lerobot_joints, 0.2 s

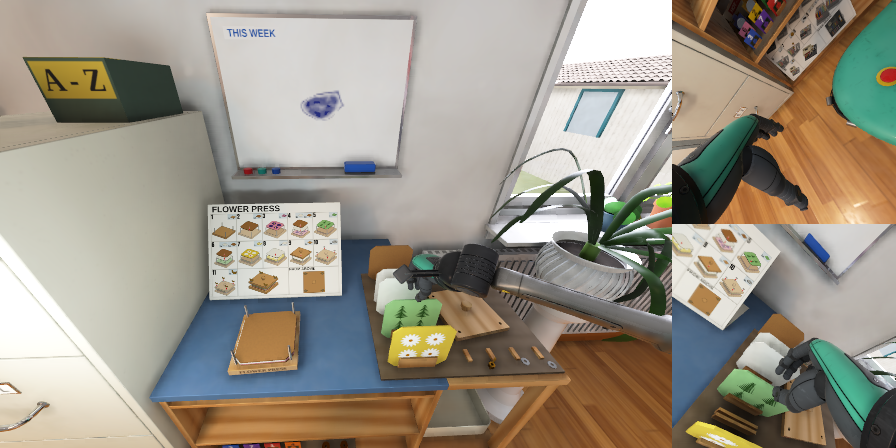R joints 63 64 -70 119 -145 64 -118, 521 -221 975, 15 -1 -99, 99 -1 15, 17, tips 15 31 124, 24 63 126, 6 63 125, -10 40 66, -22 39 60. L joints -15 39 -54 58 -43 -21 100, 50 374 457, -34 19 -92, -94 -2 34, 96, tips 15 12 123, 21 -106 124, 4 -106 125, -13 -107 122, -28 -104 102. Torso joints 311. Base. Head -3 26. Camera 119 -5 1392, 87 -5 -50, -6 -100 0
{"right_j1.pos": 63.3, "right_j2.pos": 64.5, "right_j3.pos": -70.4, "right_j4.pos": 118.5, "right_j5.pos": -144.7, "right_j6.pos": 63.9, "right_j7.pos": -117.6, "right_grip.pos": 18, "right_thumb_x.pos": 14.7, "right_thumb_y.pos": 31.1, "right_thumb_z.pos": 124.3, "right_index_x.pos": 23.6, "right_index_y.pos": 63.0, "right_index_z.pos": 125.6, "right_middle_x.pos": 6.0, "right_middle_y.pos": 63.0, "right_middle_z.pos": 125.5, "right_ring_x.pos": -9.8, "right_ring_y.pos": 40.0, "right_ring_z.pos": 66.0, "right_little_x.pos": -21.7, "right_little_y.pos": 39.1, "right_little_z.pos": 59.9, "left_j1.pos": -15.3, "left_j2.pos": 39.1, "left_j3.pos": -53.8, "left_j4.pos": 57.5, "left_j5.pos": -43.4, "left_j6.pos": -21.0, "left_j7.pos": 99.6, "left_grip.pos": 100, "left_thumb_x.pos": 15.0, "left_thumb_y.pos": 12.0, "left_thumb_z.pos": 123.1, "left_index_x.pos": 21.1, "left_index_y.pos": -105.7, "left_index_z.pos": 124.2, "left_middle_x.pos": 4.0, "left_middle_y.pos": -106.2, "left_middle_z.pos": 125.3, "left_ring_x.pos": -12.6, "left_ring_y.pos": -106.9, "left_ring_z.pos": 121.5, "left_little_x.pos": -28.2, "left_little_y.pos": -104.4, "left_little_z.pos": 102.2, "t1.pos": 310.6, "forward.pos": 0.0, "left.pos": 0.0, "turn_left.pos": 0.0, "pan.pos": -3.4, "tilt.pos": 26.3}

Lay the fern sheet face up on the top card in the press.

{"right_j1.pos": 60.9, "right_j2.pos": 64.5, "right_j3.pos": -71.4, "right_j4.pos": 118.0, "right_j5.pos": -148.2, "right_j6.pos": 61.4, "right_j7.pos": -115.4, "right_grip.pos": 18, "right_thumb_x.pos": 14.7, "right_thumb_y.pos": 31.1, "right_thumb_z.pos": 124.3, "right_index_x.pos": 23.8, "right_index_y.pos": 63.0, "right_index_z.pos": 125.8, "right_middle_x.pos": 5.9, "right_middle_y.pos": 63.1, "right_middle_z.pos": 125.5, "right_ring_x.pos": -9.8, "right_ring_y.pos": 40.1, "right_ring_z.pos": 65.4, "right_little_x.pos": -21.5, "right_little_y.pos": 39.1, "right_little_z.pos": 60.0, "left_j1.pos": -15.3, "left_j2.pos": 39.1, "left_j3.pos": -53.8, "left_j4.pos": 57.5, "left_j5.pos": -43.4, "left_j6.pos": -21.0, "left_j7.pos": 99.6, "left_grip.pos": 100, "left_thumb_x.pos": 15.0, "left_thumb_y.pos": 12.0, "left_thumb_z.pos": 123.1, "left_index_x.pos": 21.1, "left_index_y.pos": -105.6, "left_index_z.pos": 124.2, "left_middle_x.pos": 4.0, "left_middle_y.pos": -106.2, "left_middle_z.pos": 125.3, "left_ring_x.pos": -12.6, "left_ring_y.pos": -106.9, "left_ring_z.pos": 121.5, "left_little_x.pos": -28.2, "left_little_y.pos": -104.4, "left_little_z.pos": 102.2, "t1.pos": 310.6, "forward.pos": 0.1, "left.pos": 0.2, "turn_left.pos": 0.0, "pan.pos": -3.4, "tilt.pos": 26.3}
